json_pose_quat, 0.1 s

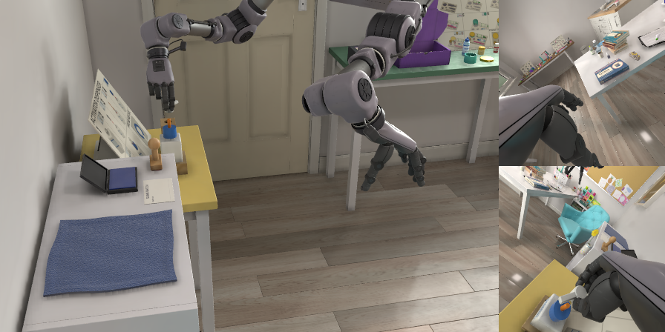R 489 -383 967, 0 0 -100, 59 80 0, 16, tips 13 32 124, 22 65 125, 5 62 125, -12 43 56, -28 40 51. L 589 423 1050, 3 0 -100, 84 -55 2, 96, tips 15 12 123, 26 -105 124, 5 -106 125, -16 -106 122, -40 -102 103. Base. Camera 1532 889 1649, -65 -59 -48, -67 74 -1
{"right": {"position": [0.489, -0.383, 0.967], "rotation": [0.001, -0.312, -0.950, 0.001], "gripper": 0.016, "thumb": [0.013, 0.032, 0.124], "index": [0.022, 0.065, 0.125], "middle": [0.005, 0.062, 0.125], "ring": [-0.012, 0.043, 0.056], "little": [-0.028, 0.040, 0.051]}, "left": {"position": [0.589, 0.423, 1.050], "rotation": [0.004, 0.879, 0.476, 0.012], "gripper": 0.096, "thumb": [0.015, 0.012, 0.123], "index": [0.026, -0.105, 0.124], "middle": [0.005, -0.106, 0.125], "ring": [-0.016, -0.106, 0.122], "little": [-0.040, -0.102, 0.103]}, "base": [0.000, 0.000, 0.000]}

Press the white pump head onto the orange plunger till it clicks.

{"right": {"position": [0.489, -0.389, 0.966], "rotation": [0.002, -0.399, -0.917, 0.001], "gripper": 0.002, "thumb": [0.022, 0.076, 0.098], "index": [0.020, 0.038, 0.114], "middle": [0.005, 0.040, 0.113], "ring": [-0.012, 0.042, 0.056]}, "left": {"position": [0.589, 0.424, 1.050]}}
